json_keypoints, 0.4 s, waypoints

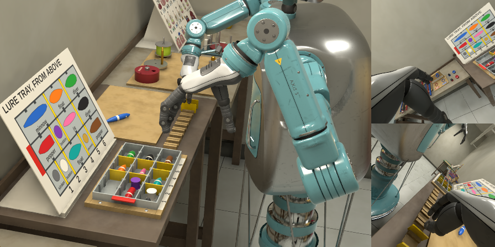R 313 -351 68, 3 9 -100, 21 97 9, 14, tips 15 32 124, 21 61 126, 4 62 125. L 308 475 389, 0 0 -100, -100 0 0, 96, tips 15 12 123, 21 -106 124, 4 -106 125. Base. Camera 352 1483 900, -2 -89 -45, -100 -1 5
{"right": {"points": [309.6, -361.2, 187.4, 309.0, -367.6, 66.3, 316.3, -334.2, 69.4], "thumb": [15.1, 32.2, 124.3], "index": [21.0, 61.4, 125.5], "middle": [4.0, 61.6, 125.3]}, "left": {"points": [308.2, 475.5, 508.9, 250.5, 475.3, 388.8, 366.5, 475.0, 389.0], "thumb": [15.1, 12.0, 123.1], "index": [21.2, -105.7, 124.2], "middle": [4.1, -106.2, 125.3]}, "base": [0.0, 0.0, 0.000]}

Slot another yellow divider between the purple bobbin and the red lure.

{"right": {"points": [307.1, -382.3, 186.8, 305.9, -389.5, 65.8, 313.2, -356.0, 68.7], "thumb": [15.2, 32.8, 124.4], "index": [21.0, 61.9, 125.5], "middle": [4.0, 61.5, 125.3]}, "left": {"points": [308.5, 475.5, 508.8, 250.7, 475.4, 388.7, 366.7, 475.2, 388.9]}, "base": [0.1, -0.2, 0.000]}
